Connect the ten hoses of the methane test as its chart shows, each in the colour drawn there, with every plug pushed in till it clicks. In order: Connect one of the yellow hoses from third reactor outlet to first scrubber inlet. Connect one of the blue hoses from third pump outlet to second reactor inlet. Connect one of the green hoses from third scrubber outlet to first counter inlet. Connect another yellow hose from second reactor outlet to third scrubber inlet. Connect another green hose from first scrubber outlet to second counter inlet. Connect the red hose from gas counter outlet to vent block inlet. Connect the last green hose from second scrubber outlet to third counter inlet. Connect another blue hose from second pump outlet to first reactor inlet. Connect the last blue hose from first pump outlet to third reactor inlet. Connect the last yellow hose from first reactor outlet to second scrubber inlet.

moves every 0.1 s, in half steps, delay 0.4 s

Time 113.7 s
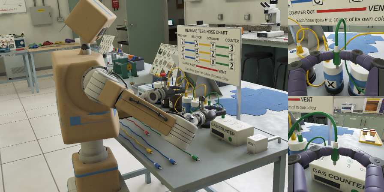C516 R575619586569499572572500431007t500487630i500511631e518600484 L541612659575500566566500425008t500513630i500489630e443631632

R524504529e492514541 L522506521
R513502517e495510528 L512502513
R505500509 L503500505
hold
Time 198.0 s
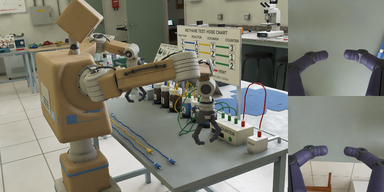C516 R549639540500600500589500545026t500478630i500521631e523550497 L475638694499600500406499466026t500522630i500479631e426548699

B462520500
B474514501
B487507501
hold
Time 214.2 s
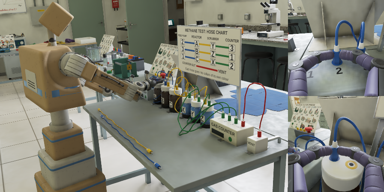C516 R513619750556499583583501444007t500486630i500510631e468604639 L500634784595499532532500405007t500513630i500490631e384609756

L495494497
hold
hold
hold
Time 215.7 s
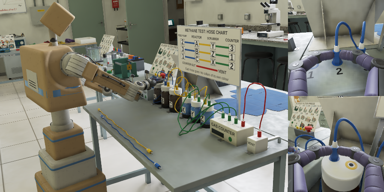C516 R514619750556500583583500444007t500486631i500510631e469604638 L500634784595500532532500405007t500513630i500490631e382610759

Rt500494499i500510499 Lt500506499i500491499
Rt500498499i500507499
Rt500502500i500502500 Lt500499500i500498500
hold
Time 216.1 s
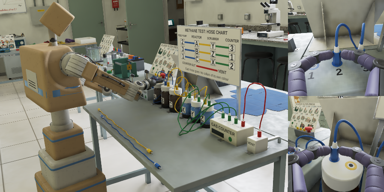C516 R513618750556500583583500444015t500482631i500513631e470604638 L500633784595500531531500405015t500517630i500486631e382609759

hold
hold
hold
L495496497
R497496497
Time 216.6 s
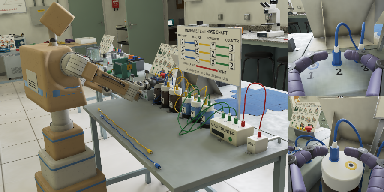C516 R513619750556500583583500444027t500478630i500522631e469604638 L500633784595500531531500405027t500522630i500479631e382609759

R497496495 L493496496
R493496489 L488496495
R487496481 L478494494
R482494472e514498475 L468494490
R476492463498498499500 L455492487502502501500
R471492454493494498500 L445490488503504503500
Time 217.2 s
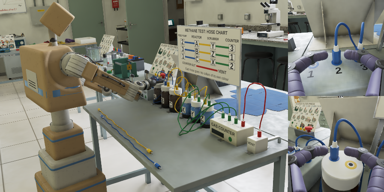C516 R513619750556500583583500444027t500478630i500522631e470604637 L499633783595500531531500405027t500522630i500479631e382610760

R472494451489490497500 L440486493506510509500
R479496452484486494500 L440486500510516514500
R483496453480480493500 L440484508513522519500
R485498452475478492500 L441484512516526523500
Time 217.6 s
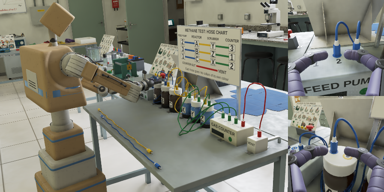C516 R509618743555501583583499445027t500478630i500522631e473604631 L491633782595501531531501405027t500522630i500479631e374612766

R486498456473476491500e533442444 L441482512516528523500
R486498456471476491500 L442484514516528523500
R488498454471476493500 L442484514515528525500
R487498452471476493500 L442484514516526527500
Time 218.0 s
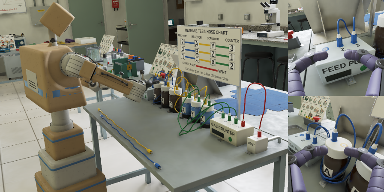C516 R504618733546511588589489455027t500478630i500522631e479600617 L478630782598511519518512402027t500522630i500479631e359607779

R488498454471476491500 L442482514517526526500
R488498454469474492500 L442482514517528524500
R486498454469474494500 L442482514515528525500
R488498454471476493500 L440482514516528527500
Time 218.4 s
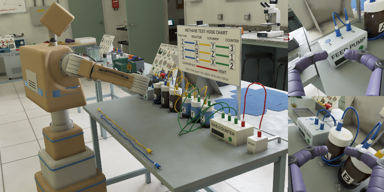C516 R501618723532527591593476474026t500478630i500522631e484589605 L466628784596526503496525403027t500522630i500479631e346594791

R488498456471478493500 L442484514516526527500
R488498456469478494500 L443484513515526525500
R488502449467478494500 L443486511516524527500
R489506445468480496500e501456498 L444492507514522529500
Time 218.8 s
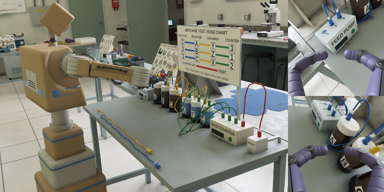C516 R498619713518544588594466498026t500478630i500521631e486577597 L453625787589544489472534410027t500522630i500479631e337581796

R493510436466484497500e500454494 L440500502513518532500
R497514426464488497500 L441506497513514534500e513470503
R497520420462490498500 L441514495514510536500e519472503
R499520418461492500500 L440514493514508538500e526470503
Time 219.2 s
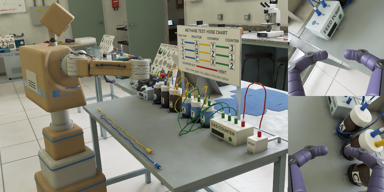C516 R495620703507562578591464520026t500478630i500521631e487569593 L440624789576562480450537422027t500522630i500479631e332572798

R498524416461494500500 L440518491514508538500
R499522413461494500500 L440518491514508538500
R498522414458494499500 L438518492514508538500
R498524416458492499500 L438518492514508538500
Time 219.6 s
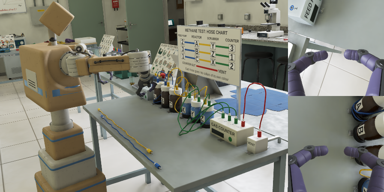C516 R494625686503580560588469537026t500478630i500521631e486560590 L427627789557580481435530430027t500522630i500479631e332565798

R498524416461492500500 L440518491514508538500e541474499
R499522418461494500500e502480522 L442518493516508535500e543464497
R498522424463494500500e501472529 L446516492515506533500e544466494
R497518435468496498500e501470527 L453514494512506530500e542474493
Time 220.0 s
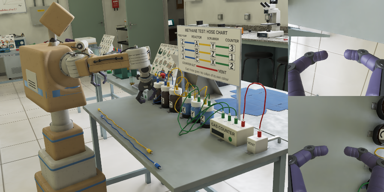C516 R494631667501594535585481548026t500478630i500521631e486556590 L413632787533594488424518437027t500522630i500479631e336561798

R498510453477498498500e501480520 L465508495508504521500e531480494
R498506469485498500500e502492516 L478504496504502514500e523484494
R498502486 L489500499
L496498499
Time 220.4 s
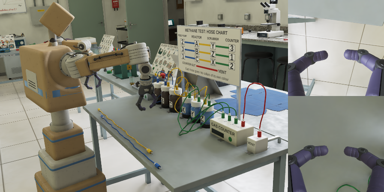C516 R493636650500600509583495556026t500478630i500521631e486551593 L400636786508600497418505443027t500522630i500479631e343555798

R498498499
hold
hold
hold
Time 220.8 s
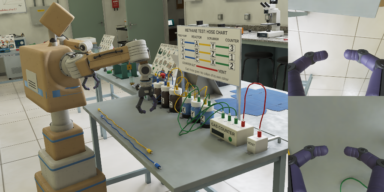C516 R493638644500600501582500557026t500478630i500521631e486549595 L396638786500600499417500444027t500522630i500479631e347552797

L499500498
R498500501 L502502499
hold
R499498498
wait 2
B500499500
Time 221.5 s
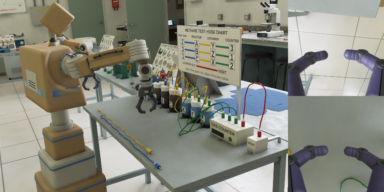C516 R493638644500600500582500557026t500478630i500521631e486549595 L397638786500600499417500444027t500522630i500479631e348552797

B498494499
B494487496
R498498494500500500500 B490479494
B486470492
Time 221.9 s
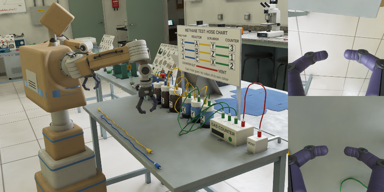C516 R493638644500600500582500557026t500478630i500521631e486549595 L397638786500600499417500444027t500522630i500479631e348552797

B483463491
B480457489
B478452487
B477448486
